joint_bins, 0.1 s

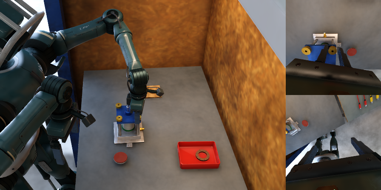R joints 132 53 -95 126 -53 98 -106, 299 -187 366, 0 0 -100, 0 -100 0, 110. L joints 102 44 -114 108 -86 73 -117, 437 185 136, 0 0 -100, 3 -100 0, 34. Torso joints 450. Base. Camera 610 -768 1105, -12 74 -66, 98 17 2

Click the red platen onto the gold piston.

128 128 128 128 128 128 128 255 128 128 128 128 128 128 128 79 128 128 128 128
